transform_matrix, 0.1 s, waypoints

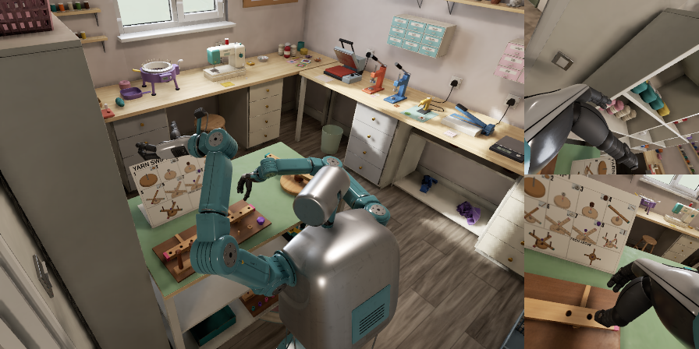R 619 44 136, -4 38 -92, 98 -16 -11, 50, tips 15 14 125, 21 79 126, 4 79 125. L 476 414 630, 100 5 -7, 7 -94 34, 96, tips 15 12 123, 21 -106 124, 4 -106 125. Base. Camera -365 627 1120, 65 -46 -60, -55 -83 3
right matrix: 0.191 0.981 -0.043 0.619 0.911 -0.161 0.380 0.044 0.366 -0.111 -0.924 0.136; gripper: 0.050; thumb: 0.015 0.014 0.125; index: 0.021 0.079 0.126; middle: 0.004 0.079 0.125
left matrix: 0.049 0.069 0.996 0.476 0.340 -0.939 0.048 0.414 0.939 0.336 -0.070 0.630; gripper: 0.096; thumb: 0.015 0.012 0.123; index: 0.021 -0.106 0.124; middle: 0.004 -0.106 0.125
base: 0.000 0.000 0.000

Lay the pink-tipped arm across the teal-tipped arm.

right matrix: 0.037 0.989 -0.145 0.607 0.930 0.019 0.366 0.113 0.365 -0.149 -0.919 0.117
left matrix: 0.049 0.068 0.996 0.475 0.340 -0.939 0.047 0.414 0.939 0.336 -0.070 0.630
